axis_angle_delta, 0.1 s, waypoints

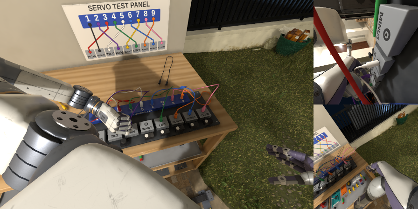R 426 -143 106, -21 82 -53, 98 15 -15, 96, tips 15 -12 123, 21 106 124, 4 106 125, -13 107 122, -28 104 102. L 265 309 58, 72 -43 -54, 48 88 -6, 1, tips 17 -34 107, 18 -56 109, 7 -45 63, -10 -43 56, -22 -42 50. Base. Head 40 50. Camera 109 49 524, 49 41 -77, 64 -77 0

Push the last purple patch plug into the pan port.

right position: 0.0 0.0 0.0; rotation: -0.94 0.04 0.34 0.4; thumb: 0.0 0.0 0.0
left position: -0.1 0.1 -0.8; rotation: 0.95 -0.29 0.13 0.8; gripper: 0.0; thumb: 0.1 -0.7 -0.3; index: 0.1 0.7 -0.4; middle: 0.0 0.0 0.0; ring: 0.0 0.0 0.0; little: 0.0 0.0 0.0
base: 0.0 0.0 0.0
head: -0.2 -0.1
